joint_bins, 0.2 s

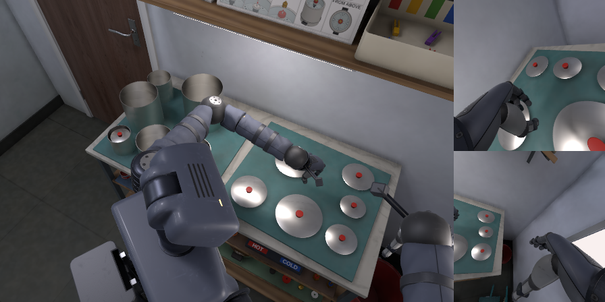R joints -12 137 33 114 110 -57 50, 487 -235 436, 0 0 -100, 100 0 0, 96, tips 15 -12 123, 21 106 124, 4 106 125, -13 107 122, -28 104 102. L joints 79 35 -94 98 43 -68 75, 600 118 104, 0 0 -100, -100 -2 0, 17, tips 15 -24 124, 15 -69 125, 6 -44 74, -10 -40 66, -22 -39 60. Torso joints 729. Base. Camera 8 -252 1113, 31 51 -80, 86 -51 1

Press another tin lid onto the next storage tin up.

128 128 128 128 128 128 128 255 128 128 128 128 128 128 128 128 128 128 128 128 128 128 128 126 105 129 94 138 149 96 44 128 128 128 128 128 128 128 128 128 128 128 128 128 128 128 128 128 128 128
